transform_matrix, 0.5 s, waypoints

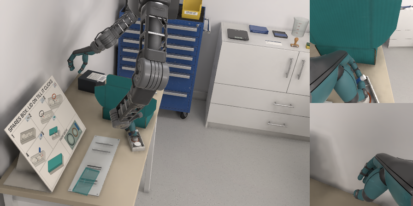R 315 -143 189, 30 23 -93, 91 -37 21, 26, tips 15 27 125, 21 67 125, 4 67 125, -13 68 121. L 56 187 18, -45 -2 -89, -5 100 0, 3, tips 18 -34 106, 18 -59 107, 7 -45 63, -10 -43 56. Base. Camera 333 1516 1017, -22 -83 -52, -97 21 9
right matrix: 0.294 0.907 0.302 0.315 0.901 -0.369 0.228 -0.143 0.319 0.205 -0.925 0.189; gripper: 0.026; thumb: 0.015 0.027 0.125; index: 0.021 0.067 0.125; middle: 0.004 0.067 0.125; ring: -0.013 0.068 0.121
left matrix: -0.891 -0.053 -0.451 0.056 -0.047 0.999 -0.025 0.187 0.452 -0.001 -0.892 0.018; gripper: 0.003; thumb: 0.018 -0.034 0.106; index: 0.018 -0.059 0.107; middle: 0.007 -0.045 0.063; ring: -0.010 -0.043 0.056
base: 0.000 0.000 0.000

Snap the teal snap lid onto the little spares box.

right matrix: 0.294 0.907 0.303 0.316 0.901 -0.368 0.228 -0.143 0.318 0.205 -0.925 0.188; gripper: 0.027; thumb: 0.015 0.026 0.125; index: 0.022 0.068 0.125; ring: -0.012 0.068 0.121
left matrix: -0.891 -0.053 -0.451 0.057 -0.047 0.999 -0.025 0.187 0.451 -0.001 -0.892 0.018; gripper: 0.010; thumb: 0.018 -0.029 0.106; index: 0.018 -0.065 0.108; middle: 0.006 -0.044 0.073; ring: -0.010 -0.041 0.064
